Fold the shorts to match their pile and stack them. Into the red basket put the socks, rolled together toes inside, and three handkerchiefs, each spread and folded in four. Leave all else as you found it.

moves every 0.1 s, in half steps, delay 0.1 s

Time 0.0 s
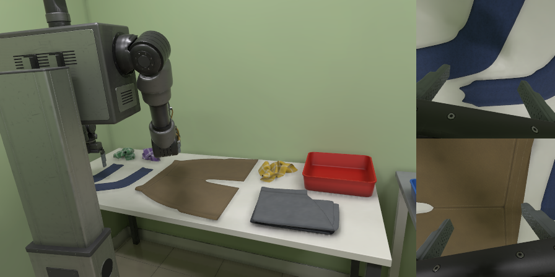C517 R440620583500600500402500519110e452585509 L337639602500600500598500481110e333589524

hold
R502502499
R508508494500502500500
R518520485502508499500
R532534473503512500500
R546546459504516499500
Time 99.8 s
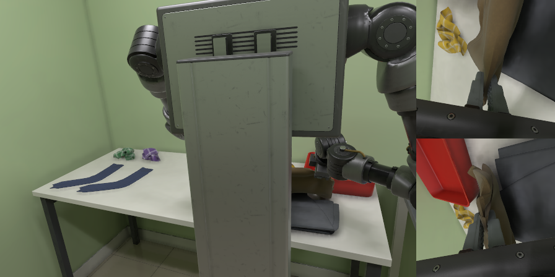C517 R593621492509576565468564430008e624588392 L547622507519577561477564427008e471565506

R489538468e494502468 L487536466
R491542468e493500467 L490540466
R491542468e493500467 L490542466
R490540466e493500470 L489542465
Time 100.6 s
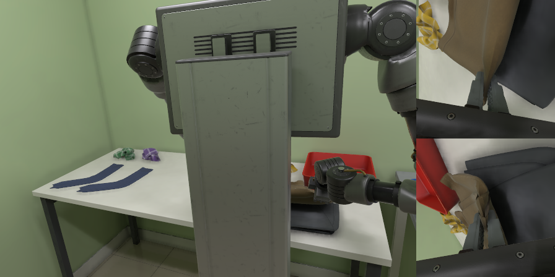C517 R589637479510576565468564430008e622587380 L543638493519577561477564427008e478567503

R494530477e495500481 L492528475
R494528477e496500483 L492528475
R492530475e493498482 L491528476
R491532474e493498482 L491532476
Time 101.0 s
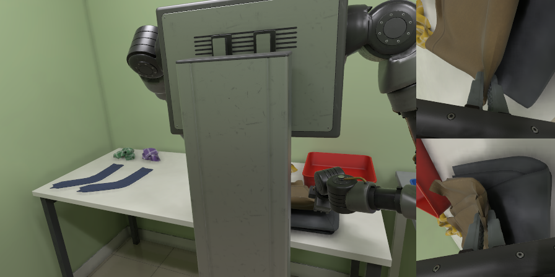C517 R587642475510576565468564430008e621587378 L542643489519577561477564427008e480569501

R491534474e491500484 L491534474
R495524481e494500487 L493524480
R498512491e496500493 L497510490
Re500500497
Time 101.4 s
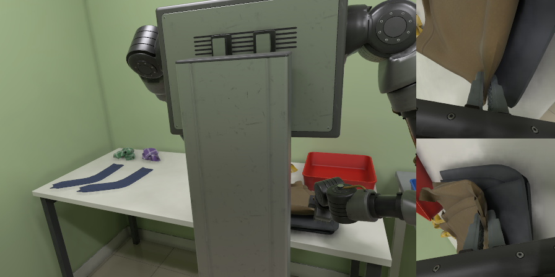C517 R586648471510575565468564430008e620587375 L540648485519576562477565427008e482572497

hold
hold
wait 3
R491500486 L491500486
R485500476 L485500476
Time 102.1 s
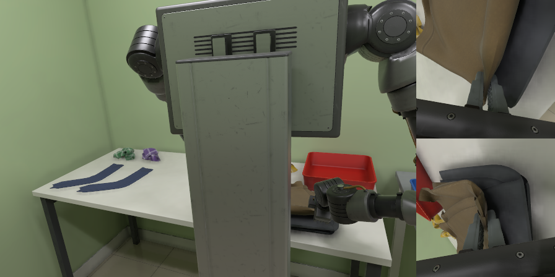C517 R586648471510575565468564430008e619587374 L540648485519577561477564427008e482572497

R486502478 L486500478
R493502488 L493500488
hold
hold
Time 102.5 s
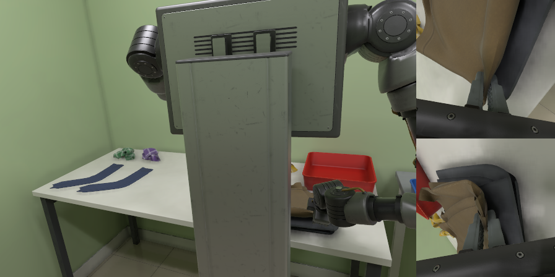C517 R584648467510575565468565430008e618587372 L538648482520576561477565427008e484571497

hold
hold
R499496498498500501522 L499496498500500500522
R499492498 L499492498
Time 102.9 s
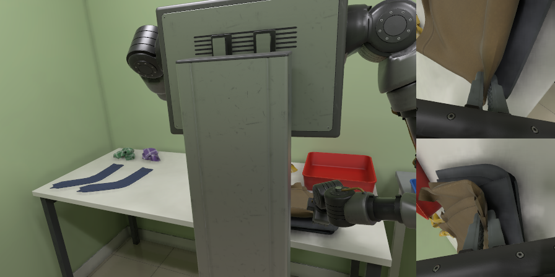C517 R584648467510575565468564430008e618587372 L538648482519577561477564427008e484571497

R499486493 L496484493
R497478484 L494476484
R490462472 L492462472e526478515
R488452463 L490452464e524478516
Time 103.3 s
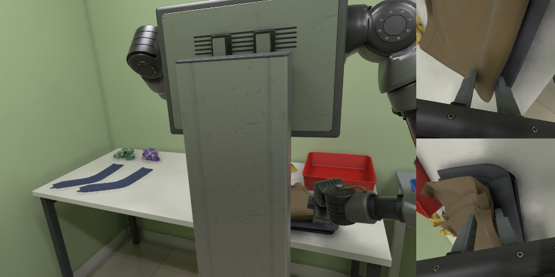C517 R584645466509576565468564430030e618586371 L537646481520577561477564427030e486569499

R488448463 L489446465e520480515
R490448469 L490446469e515484511
R491446474 L491446474e508488506
R492450475 L492450475e503494503
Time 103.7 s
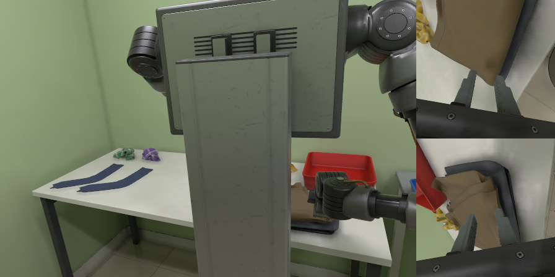C517 R581636459509576565468564430030e615586364 L535636474520577561477564427030e491565502

R494468484 L494468484e500498500
R498488494 Le500502500
R500498500
hold
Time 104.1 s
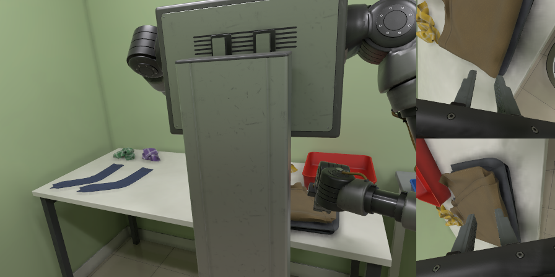C517 R580629456509576565468564430030e610585360 L534629470520577561477564427030e491564502

hold
R517504520497510505500 L510502531493490495500e457508508
R533506540492520512500 L520504561487478490500e414518510
R543506555490528516500 L525508586483472486500e390526503
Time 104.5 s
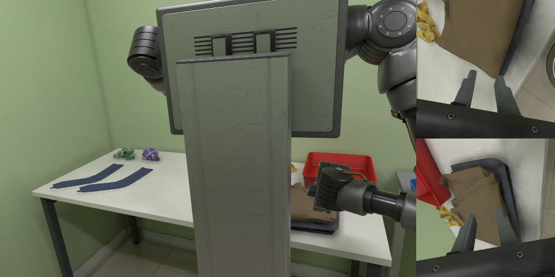C517 R582629458510577563464562431030e611587364 L536629474518578560481563424030e483566503

R540506557489528515500 L525508589483472486500
R542508556490528516500 L526508587483472486500
R542508551490526516500 L528506583484472484500
R546506548490528516500 L528506583484472484500
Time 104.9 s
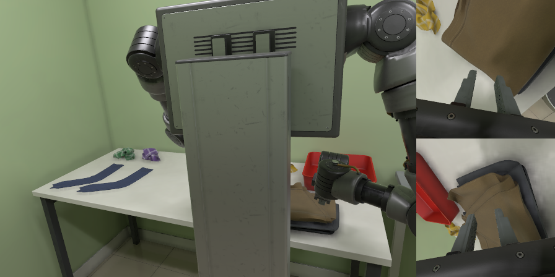C517 R589630468513582556447554434030e611589373 L540631489515583554499555416030e469571500

R542506551490528516500 L530506585484472484500
R541506555492528515500 L528508586484470484500
R541506555490526513500 L526506587484470484500
R540506550489526515500 L527506585486472486500
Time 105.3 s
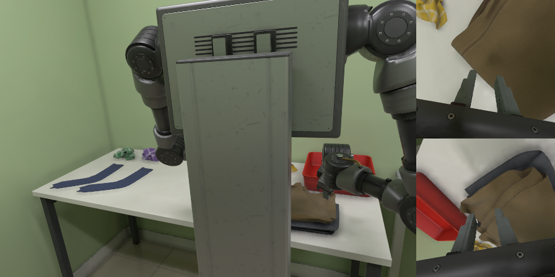C517 R598632478514587548430543443030e611591382 L546632505513587547521544413030e462583484

R539506546490526516500 L523506580486472486500
R526504531493518511500 L515506552489482491500
L505502522496492495500
R504500502
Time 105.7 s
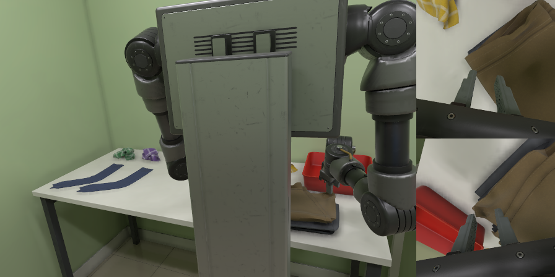C517 R605633487512591540418532453030e596595390 L550633520513591540540532414030e471589471

hold
L500500500
hold
hold
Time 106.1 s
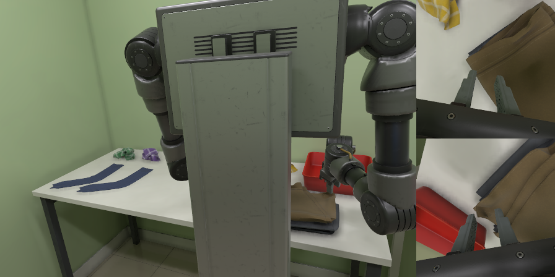C517 R605633487513591540418532453030e597595390 L550633520513591540540532414030e471589471

Le491496511
hold
Le489496515
hold
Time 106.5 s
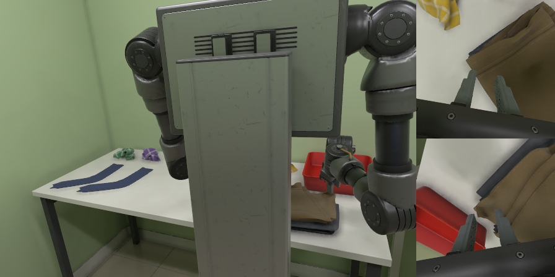C517 R605633487513591540418532453030e597594390 L550633520513591540540533414030e470588472

Re505500493
Re512498490
Re518496487
Re525496487
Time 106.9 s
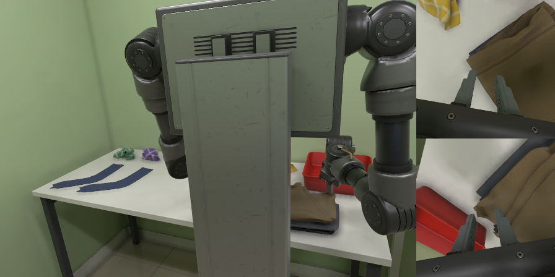C517 R605633487513591540418532453030e598594390 L550633520513591540540532414030e469588473

R500500497500500500482 L500500500500500500540
R496504501502510506500 L507502502499492498540
R493508504502524512500e500500503 L513504503496482493540
R491512505502534514500e504500507 L517506504494474490540
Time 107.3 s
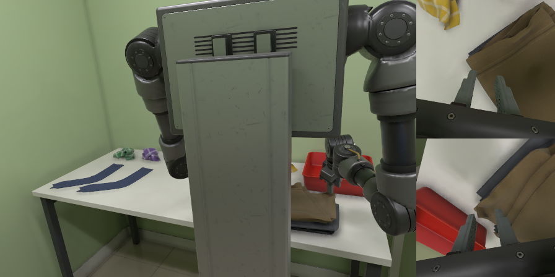C517 R605633487513591540417532455030e601594389 L550633520513591540542532415031e470588473

R494512502502536514500 L518508506494472490540
R491514502503534516500 L521506506494472490540
R493514504503534516500 L519506505494474490535
R490514503503534516500 L517506504494472490500
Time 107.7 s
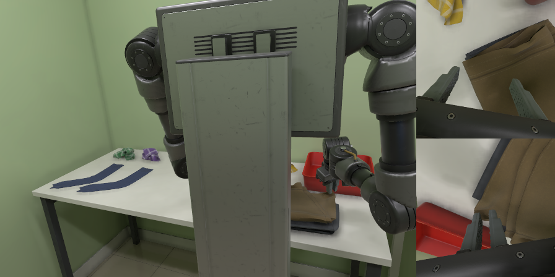C517 R604636488513591538406523476012e601594390 L554635521512591539558525423089e475588472

R493512504502536514500 L517506504494472490500
R493512504502534514500 L518506506497474490500
R493514504502534514500 L519508505495474491500
R491514502503536516500 L518506506494474490500
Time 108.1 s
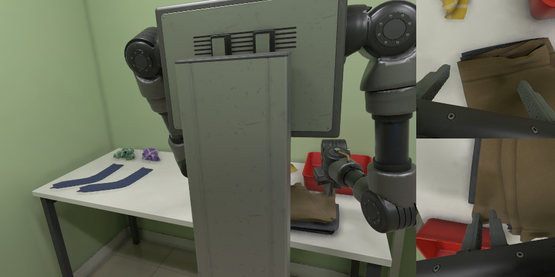C517 R602639489512592537401512502012e596595393 L558636522511592537575517436109e481587471

R491512502503536516500 L518506506494472490500
R494516502503534513500 L515512503494474490500
R498522504505532512500 L516518500495476491500
R501526504505532512500 L514524498494476492500
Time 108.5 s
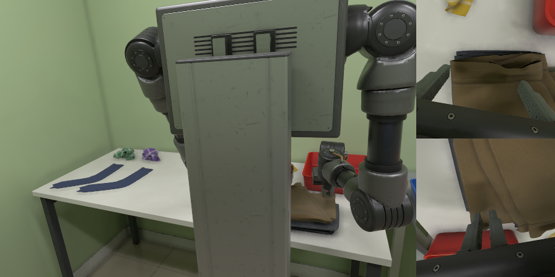C517 R600642489511593536403502526012e590595394 L561638523511593535586508450109e487587469

R498526504503532513500 L514526498495476494500
R498524504503530510500 L513526497495476494500
R500522506503530510500 L512524498496478493500e517496496
R506518510504522507500 L507520499496484493500e506498500
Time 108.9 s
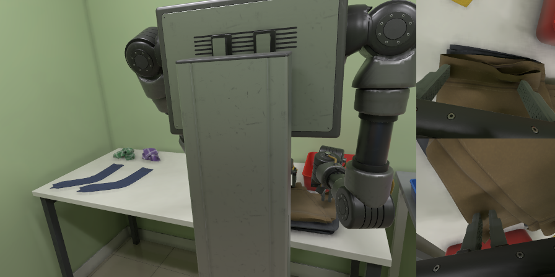C517 R600646490511593536410494544012e583595396 L564643523510594533593503463109e491586468

R513510518 L503516500e501498504
R518504521 L500512500e500500503
R519502523 L500512500
R521502522 L502512499
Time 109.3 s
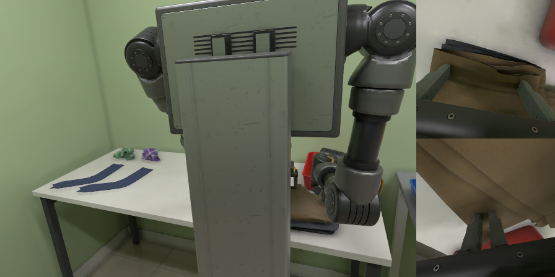C517 R603649494512593536415490552012e579595401 L565646523511594533595500470109e492586468

R519502523 L502512499
R518504521 L500512500
R518502524 L500512500
R519504523 L500510500
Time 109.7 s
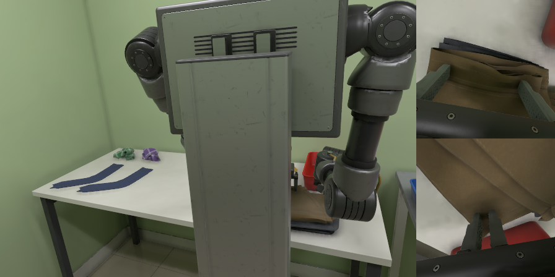C517 R606649498511593536415490552012e579594405 L565648523511594533595500470109e493586467

R521504525 L500510500
R523506525 Le497500505
R523506525 L500510500
R522506526 L498512501
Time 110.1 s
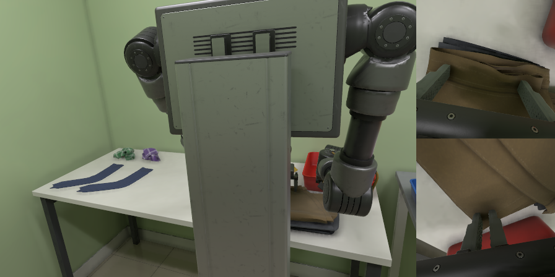C517 R610650502511593536415490552012e580594411 L565649523511594533595500470110e492585468

R522506526 L498512501498500501500
R524504529500500500497 L500508500
R526496528500500500494 L500498500
R520464515 L493472498
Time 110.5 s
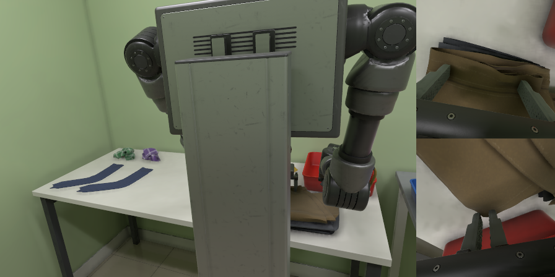C517 R614650507511593536415490552012e581593415 L565649523511594533595500470110e492585468

R511432491 L485440492
R502408475500500500509 L480416488
R500406469 L480412485
R499434477 L487438490
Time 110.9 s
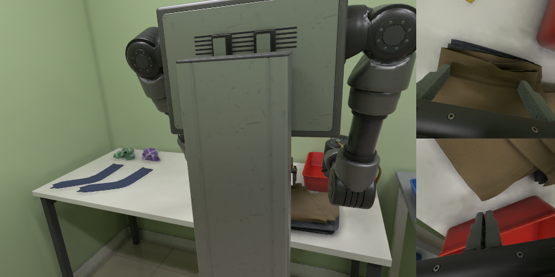C517 R617637506512593536415490552007e589594413 L562637521511594533595500470109e486587470

L495472497
hold
hold
hold
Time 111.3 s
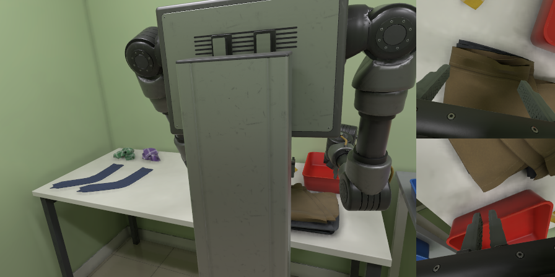C517 R617631504511593536415490552012e591594412 L561631521510594533595500470109e485586471

R499498498
hold
hold
R500500500
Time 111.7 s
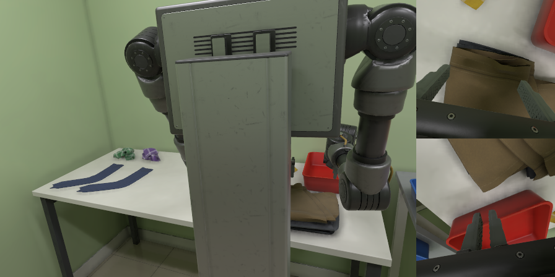C517 R617631504511593536415490552012e591594412 L561631520510594533595500470109e485586471

hold
hold
B500500502
B500500508
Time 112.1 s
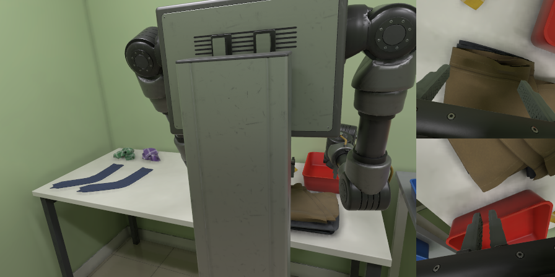C517 R617631504511593536415490552012e591594412 L561631520510594533595500470109e485586471

B500500517
B500500525
R497500503 B500500533
B500500539
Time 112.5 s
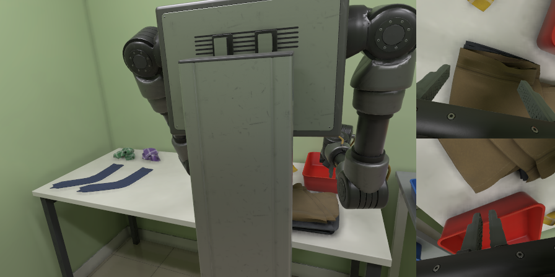C517 R611631509509593536413490548012e590594416 L555631522508594533597500475109e481586468

L497500500 B500500546
B500500553
B500500558
L498500501 B500500564
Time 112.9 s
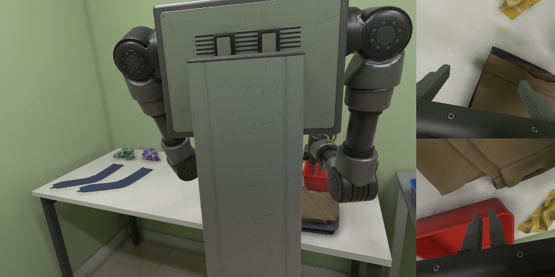C517 R595631520504593537407490535012e587594427 L537631526504594534599500488109e471586462

R497498500 B500500570
B500500574
B500500579
R500500500 L499500498 B500500582
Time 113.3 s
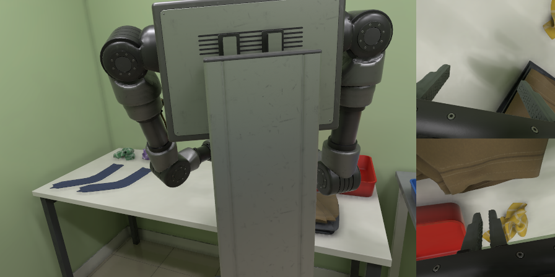C517 R569631533497593537402490515012e581594440 L511631527497594534600500509109e459586450

B500500583
B500500586
R499500498 B500500587
B500500589
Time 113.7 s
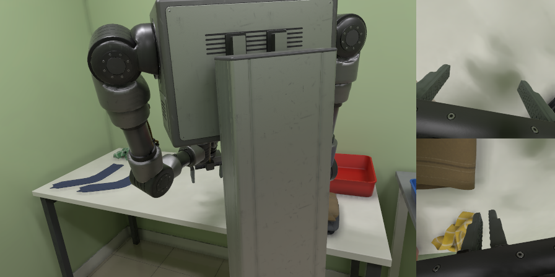C517 R536631541488593535401490491012e569594454 L481631521489594532595500532109e449587433

B500500589
B500500587
B500500586
B500500583
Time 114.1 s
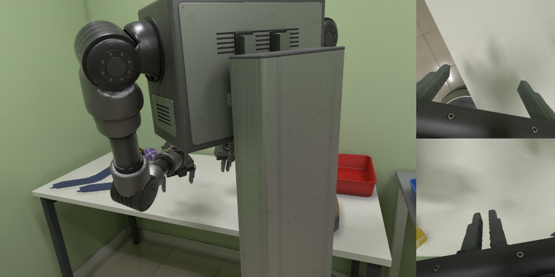C517 R504631541480593532405490469012e558594462 L455631509482594529585500553109e444587419

B500500580
B500500577
B500500573
B500500569
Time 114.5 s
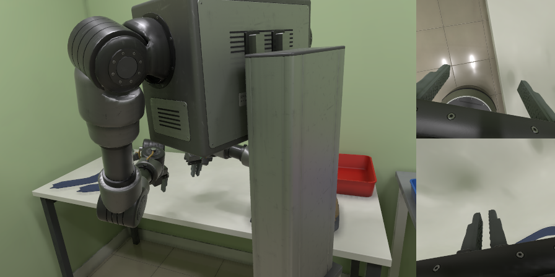C517 R472631533473593526415490448012e543594469 L432631491476594524570500571109e442587401

B500500564
B500500558
R501500502 B500500551
L501498502 B500500544
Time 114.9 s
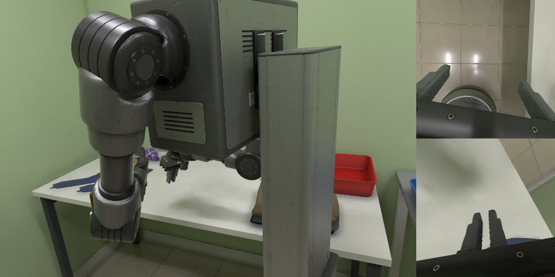C517 R445631520469593520427490432012e527594472 L415631471471594519554500584109e444587383

B500500538
B500500531
L501500502 B500500523
R503498500 B500500515
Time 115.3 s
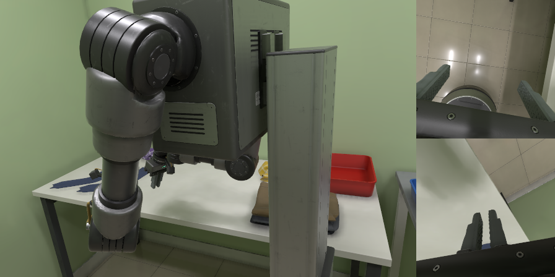C517 R433631512467593517435490425012e520594472 L408631459470594515545500589109e446586376

R504498502 B500500508
L501500502 B503500502
B509500500
R498502501 B518500499
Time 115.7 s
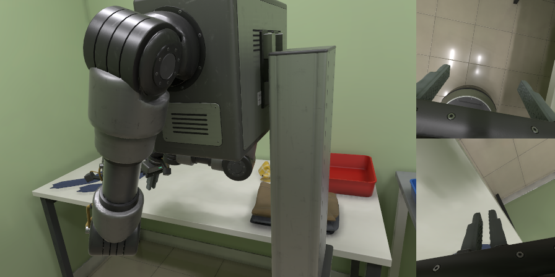C517 R431631510466593516437490423012e519594472 L407631457469594515543500590109e446586375

B528500500
B537500500
B544500501
B551500501
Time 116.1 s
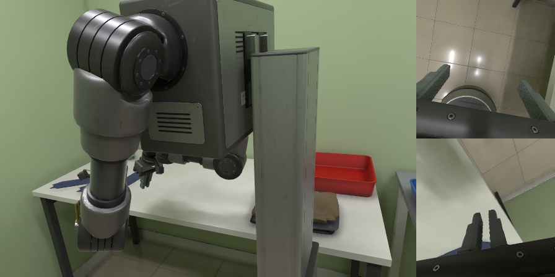C517 R420631516466593516437490423012e505594479 L396631463469594515543500590109e432586382

B557500501
B563500501
B567500501
B570500502
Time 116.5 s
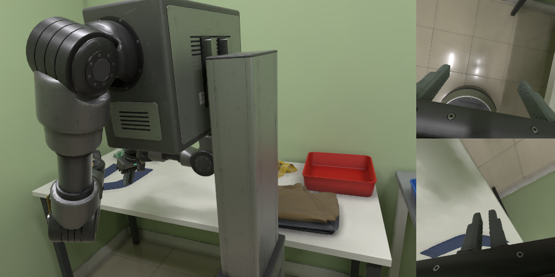C517 R398631526466593516437490423012e482594490 L374631473469594515543500590109e409586393

B573500502
B575500502
B574500501
B573500501
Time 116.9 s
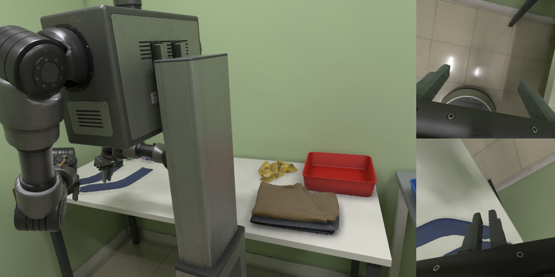C517 R373631537466593516437490423012e461594500 L350631485469594515543500590109e389586403

B570500502
B567500502
B562500501
B556500501
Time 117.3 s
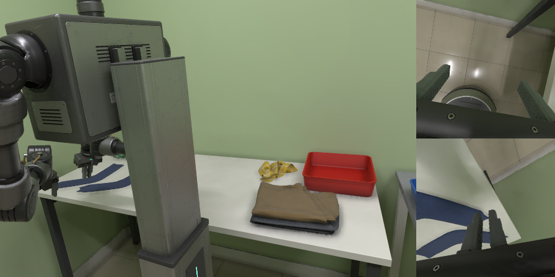C517 R343631551466593516437490423012e429594516 L320631498469594514542500591109e357586418

B550500501
B543500501
B535500501
B526500501
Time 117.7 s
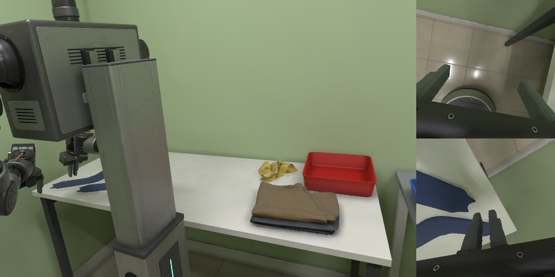C517 R327631559466593516438490422012e415594522 L303631506469594514542500591109e343586424

B517500500
B508500499
B505500495
B510500485
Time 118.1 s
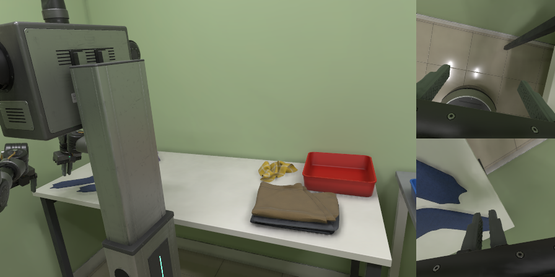C517 R319631562466593516438490422012e408594526 L296631509469594514542500591109e336586428

B519500472
L494504505 B528499459
R495506507 B536498448
L498502507 B544498438
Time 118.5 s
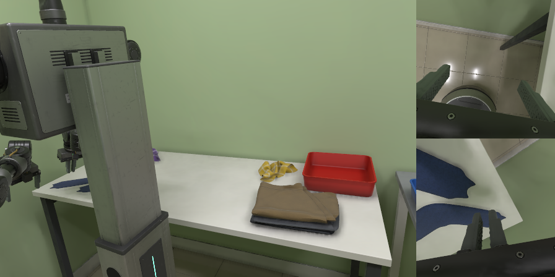C517 R322631571467593518432490427012e407594529 L295631520470594517548500588109e328586436

B549497432
B553497424
R501500502 B555496421
B556496420
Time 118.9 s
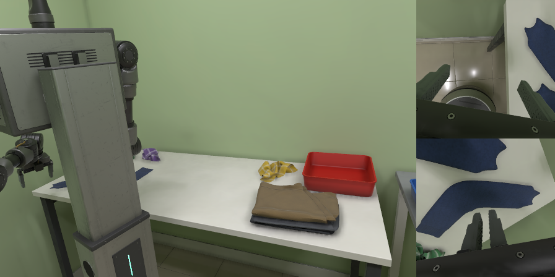C517 R330631597471593524419490442012e405594538 L293631552474594522564500576109e310586463

L501500502 B557496420
B554496425
B550497429
B544497438
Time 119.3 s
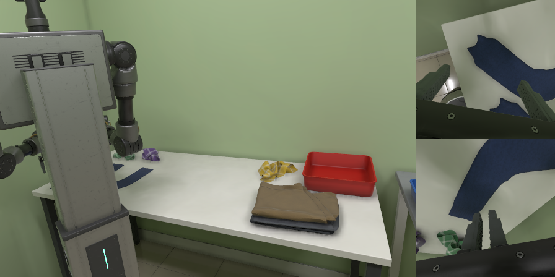C517 R344631624478593530408490461012e404594549 L298631589480594527580500560109e295586498

B538498446
B531498456
R499498498 L499498496 B522499470
B513499483
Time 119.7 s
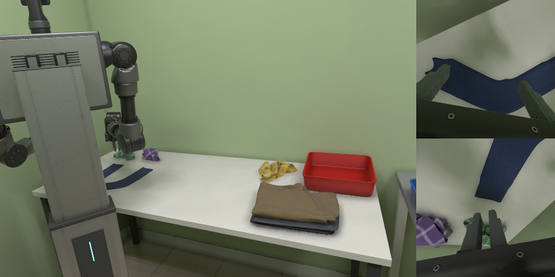C517 R360631642483593533403490478012e406594558 L309631615485594530589500545109e289586528

R497498497
L498496494
L499498496
hold
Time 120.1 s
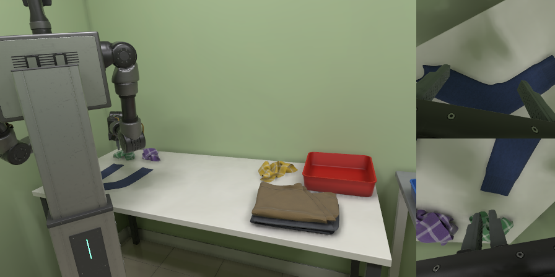C517 R361631643484593534403490479012e406594559 L309631617485594531590500543109e288586529

hold
hold
hold
hold
